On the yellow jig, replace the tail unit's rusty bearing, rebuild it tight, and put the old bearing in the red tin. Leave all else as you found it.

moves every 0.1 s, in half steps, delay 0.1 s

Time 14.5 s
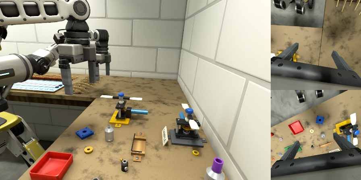C519 R461540364500600500527500596110e406497319 L457556457500600500527500596110e404505506

hold
R500494500 L500494500
R500480500e500482500 L500480500e500482500
R500466500e500464500 L500466500e500464500
R500460500e500458500 L500460500e500458500
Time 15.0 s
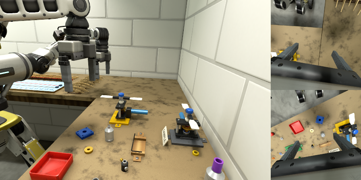C519 R462536364500600500527500596110e406496319 L458552457500600500527500596110e404503506

R500466500e502462499 L500466500e501462502
R500478500e502474499 L500478500e501476502
hold
hold
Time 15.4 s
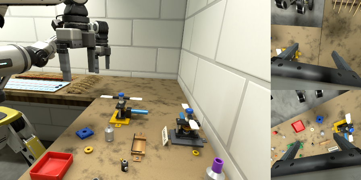C519 R461530364500600500527500596110e406488319 L457546457500600500527500596110e405496506

B501500501
B506500509
B517500526
R503502503 B529501543
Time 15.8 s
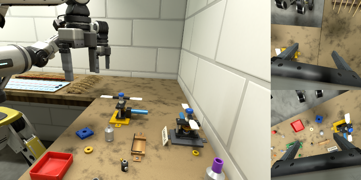C519 R463530365500600500525500597110e408488319 L458546459500600500525500597110e404496506

L504502502 B537502553
B538502555
L498500501 B534501549
B524501535
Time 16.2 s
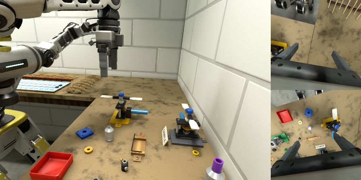C519 R483530381500600500510500600110e433488326 L462546472500600500510500600110e401496510

R499498498 B511501517
L499498498
hold
hold
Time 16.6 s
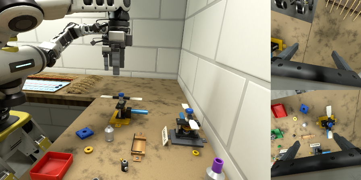C519 R487530386500600500505500600110e444488331 L462546476500600500505500600110e400496512

R502500499
hold
hold
hold
R491510477500528500490
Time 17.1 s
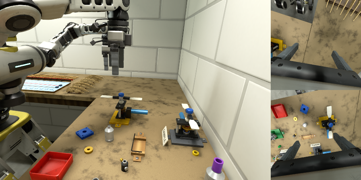C519 R487530386500600500505500600110e443488330 L462546476500600500505500600110e400496512

R480520454500556500478
R474526441500570500500
R472528440500576500489e473486434
R473528437500578500500e467486436
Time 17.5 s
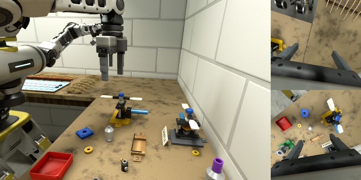C519 R483535376500600500546500589077e441486320 L462546476500600500505500600110e400496512

R471528435501578502488e467490439
R473528437501578502500
R473526437500578500488
R473526437498578501500
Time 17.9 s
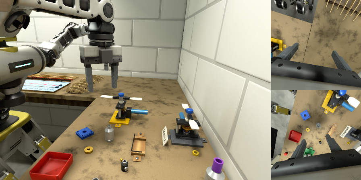C519 R477541362500600501588500547054e433484306 L462546476500600500505500600110e400496512

R473528437498578501488e461494454
R473528437500578500500e458492457
R473524444500572500500e461496460
R484516466500544500500 Le495484491
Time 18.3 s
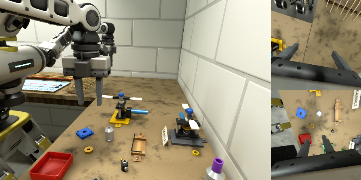C519 R471547348500600500599500490041e425483295 L462546476500600500505500600110e400496512

R495506488500516500500 Le490466482
Le488460479
Le489458478
R495504491498510501491e499508490 L489504509500514500500e482480491
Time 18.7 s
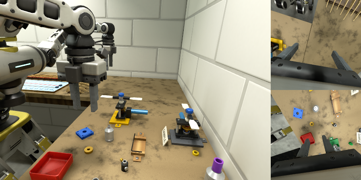C519 R469548345500600500597500476041e421483292 L462546476500600500505500600110e398490509

R488514471498536501500e488520471 L468510527500544500500e466528521
R484516466500542500500 L453516543500566500500e454568544
R490508482500524500500 L448518547500572500500e448580544
L448518547500576500500e440548522
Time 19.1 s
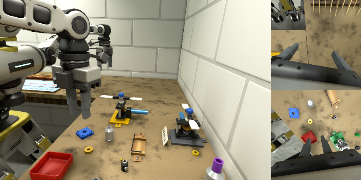C519 R467551339500600500590500456032e419486287 L455549483500600500540500592110e391494512

L445520549501582502500e426506500
L439518555503584500500e418496491
L436520554501586502500e417504489
R500500500 L439520555501586502500e423504484
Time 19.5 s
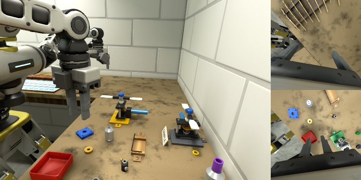C519 R467551339500600500589500455032e419486287 L442553494501600500586500551110e375500514

L439520555501586502500
L438520553500586500500
L439520555500586500500
L443514551501584502500
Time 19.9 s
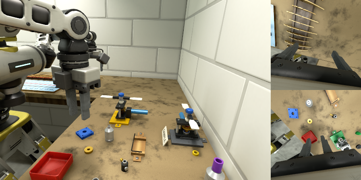C519 R467551339500600500589500455032e419486287 L429558506501600499599499488110e358502510

L456490540501566502500
L476470518500550500490
L514470473500544500500
L546480434498544501491
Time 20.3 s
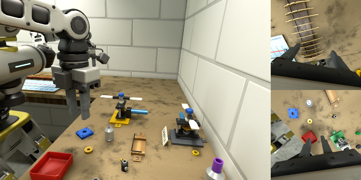C519 R467551339500600500589500455032e419486287 L421555512501600499583499444100e349505506

L561492414498546501500
L564498409497546500489
L564500409497546500500
L562502413497544500490
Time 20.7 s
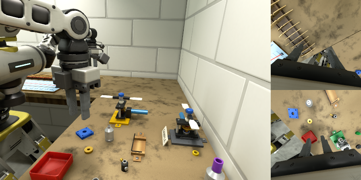C519 R467551339500600500589500455032e419486287 L435553493499600498558499418080e364508514

L555502422496538498500
L548502433496534498500
L546502437496532498490e630594495
L546502437496532498500e615562481
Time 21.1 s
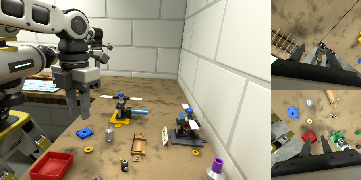C519 R467551339500600500589500455032e419486287 L446553476499600496532497405060e391524520

L545500436499532498500e597526475
L547500431499536498490e594504465
L556500421497542497500e597504457
L561502411496544498490e595494451
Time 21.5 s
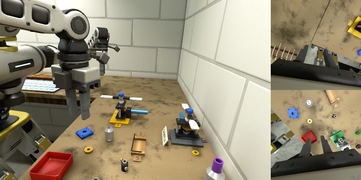C519 R467551339500600500589500455032e419486287 L457553461499600495505495400050e415532515

L564502409496546498500e588478443
R500498500 L564500409496546495490e577470442
Re500494500 L563502410496546495500e566462441
L563502410496546495490e557458441
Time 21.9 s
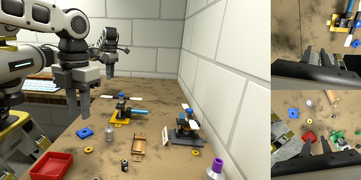C519 R467551339500600500589500455032e419485287 L471553441499600493470493405030e435529503

L565500410496546495500e555462432
L561500414495544497493e553478426
L554500425495538497500
L540502445496528495500
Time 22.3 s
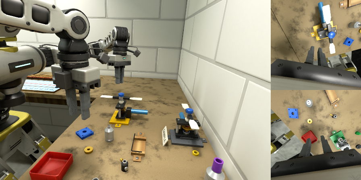C519 R467551339500600500589500455032e419486287 L485553422498600492440493421013e448521487

L519502473497514497500
hold
hold
hold
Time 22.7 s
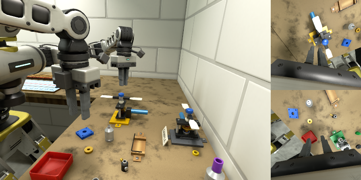C519 R467551339500600500589500455032e419485287 L489554417499600491432493427013e453521480

L499526498499512498500
L496554495499524498500
L496566495
L498566494500506500500
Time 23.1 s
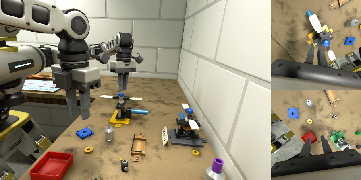C519 R467551339500600500589500455032e419485287 L489561416499600491425493434013e452524481

L499554496
L500536497
L500518497
hold
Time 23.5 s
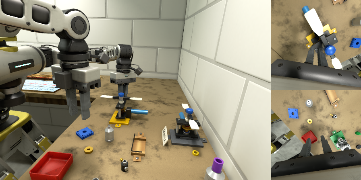C519 R467551339500600500589500455032e419485287 L489571416499600491424493435013e452530481

hold
L500504500
L500504500498500501487
hold
hold
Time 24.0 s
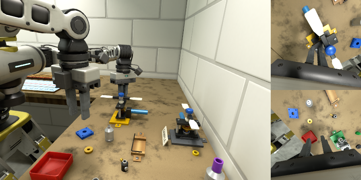C519 R467551339500600500589500455032e419485287 L488571415499599490424493435006e452530481

hold
L501506502501490502500
L503506500501450504500e498494504
L503506500501406510500
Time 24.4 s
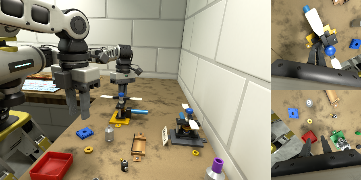C519 R467551339500600500589500455032e419485287 L488571415499600490429492430006e452530481

L503506500502386512500
L501506502502382512500
L501506502502380512500e498496504
L503506503502380512500
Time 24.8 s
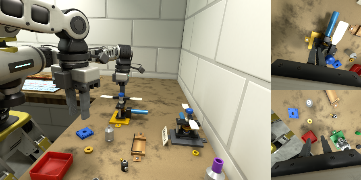C519 R467551339500600500589500455032e419486287 L488571415499599490506490401005e452529482

L503506503502382512500
L503506503503382513500
L503506503503380513500e501496502
L501506504502380512500
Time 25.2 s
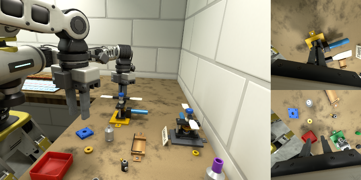C519 R467551339500600500589500455032e419486287 L488571415499599490582495443005e452529481

L501506504502382512500
L501506504503382513500
L501506504503380513500e502496499
L500506506503380513500
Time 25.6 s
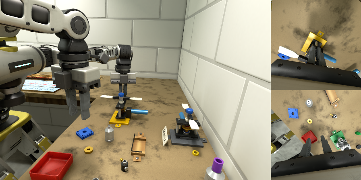C519 R467551339500600500589500455032e419485287 L489571415500600490596503528005e452528481

L500506506503382513500
Re498500501 L498506504502382514500e498494501
Re500508497 L498506504502382514500
L498506504503382513500
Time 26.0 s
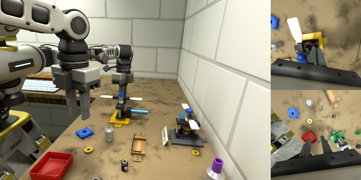C519 R467551339500600500589500455032e419485287 L489571415500600490537509592005e452527482

L497506503503380513500
L497506503500380513500
L497506503500382513500e500496500
L498506501502382514500
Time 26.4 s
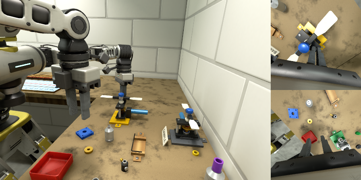C519 R467551339500600500589500455032e419486287 L489571415500599490450508586005e452527482

L498506501502382514500
L498504501503382513500e498492501
L498504501502382512500
L498504501501398510510
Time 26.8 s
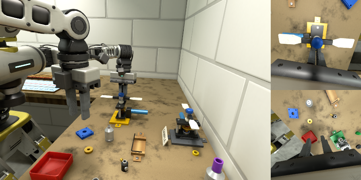C519 R467551339500600500589500455032e419486287 L489571416499600490401500516005e452525482

L500504500500480503507
L499504498500570494500
L499504498499610490500
L499504498499618490500e500500500
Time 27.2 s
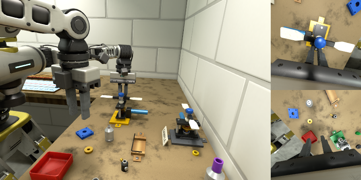C519 R467551339500600500589500455032e419486287 L489571416499600491402501521012e452526482

L500504497498618491500
L500504497497618490500
L500504497497618490500
L500504500498618488500e500502500
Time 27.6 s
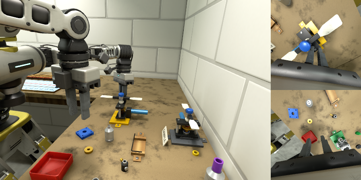C519 R467551339500600500589500455032e419486287 L488571416499600490456508589012e452526482

L503504500498618488500
L503504500498618488500
L503504500500618487500
L502504499498618488500e498500501
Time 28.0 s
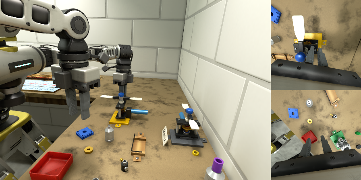C519 R467551339500600500589500455032e419486287 L488571416499600491543509590012e452527482

L502504499498616488500
L503504497498616488500
L502504499498618488500
L503504500498618488500e502504499
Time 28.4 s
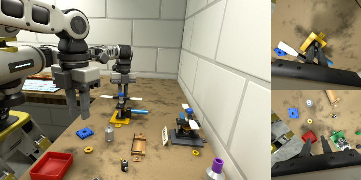C519 R467551339500600500589500455032e419486287 L488571415499600490597503522013e452528482

L503506503500616487500
L503506503500616487500
L503506503501616489500e500500503
L503506503499618490500
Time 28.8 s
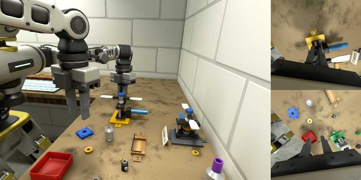C519 R467551339500600500589500455032e419486287 L488571415499599490578494438012e452529482

L504506505498618488500
L503506503500616487500
L504506502500616487500e500502500
L503506500498618488500
